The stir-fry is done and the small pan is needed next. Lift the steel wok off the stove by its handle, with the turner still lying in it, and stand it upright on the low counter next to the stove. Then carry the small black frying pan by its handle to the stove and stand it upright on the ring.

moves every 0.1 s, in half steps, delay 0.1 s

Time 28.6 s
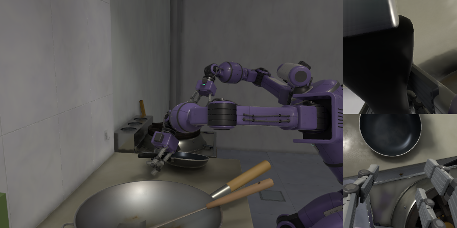C511 R538572643468582452415498553070e635532704 L484618543467578447582497443000e544550504

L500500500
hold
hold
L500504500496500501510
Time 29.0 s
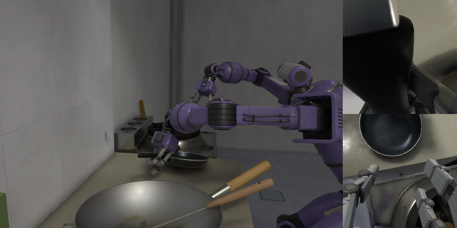C511 R538572644468582452415498553070e636532704 L484618543467578447582497443000e544550504

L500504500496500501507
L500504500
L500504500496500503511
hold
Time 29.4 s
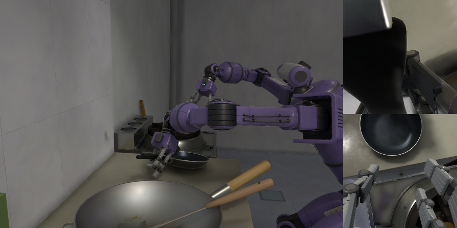C511 R538572644468582452415498553070e636532704 L484619543467578447582496443007e544550505

L500500500
L502502500498500502504
L500502500500500500507
L500502500
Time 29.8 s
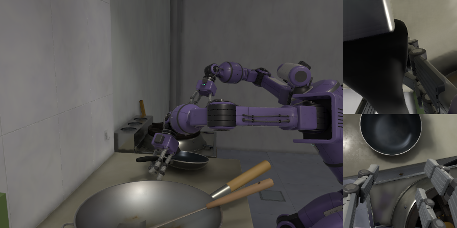C511 R538572644468582452415498553070e636532704 L484619543467577446582496443027e544551505

L500500500500500500526
hold
hold
hold
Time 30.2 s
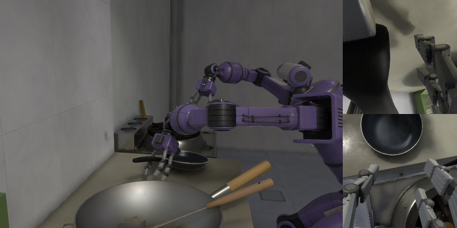C511 R538572644468582452415498553070e636532704 L484620543467577446582496443060e544551505

hold
hold
L500500500500500502540
L500500500500500502540
